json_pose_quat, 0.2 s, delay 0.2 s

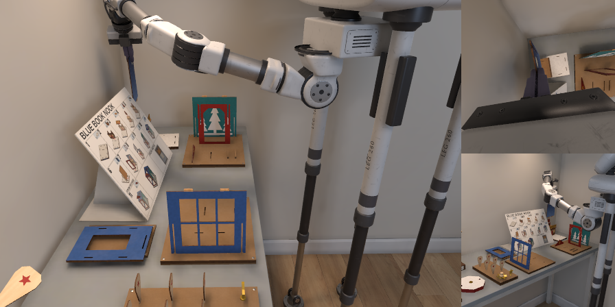R 728 -484 334, -7 -41 -91, -99 15 1, 2. Base. Camera 746 857 588, -26 -86 -45, -96 29 0
{"arm": {"position": [0.728, -0.484, 0.334], "rotation": [0.164, 0.637, -0.741, 0.134], "gripper": 0.002}, "base": [0.000, 0.000, 0.000]}

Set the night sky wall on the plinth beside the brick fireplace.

{"arm": {"position": [0.736, -0.487, 0.324], "rotation": [0.165, 0.625, -0.751, 0.135], "gripper": 0.000}}
